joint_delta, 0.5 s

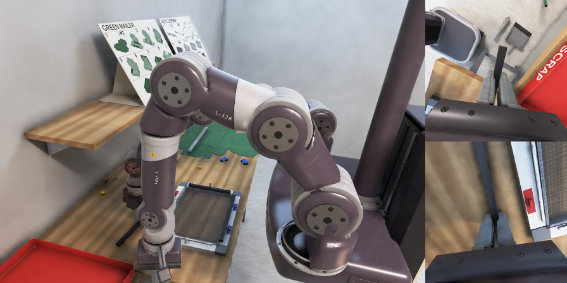R joints -16 72 10 58 0 39 -65, 557 -46 13, 1 0 -100, -99 15 -1, 12. L joints 2 35 25 114 1 5 -72, 369 200 75, 0 0 -100, 94 35 0, 12. Torso joints 825. Base. Camera 155 620 681, 22 -87 -44, -96 -26 4

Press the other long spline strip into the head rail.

R525352541634507473444488 L439480487500491533392488 B500500500
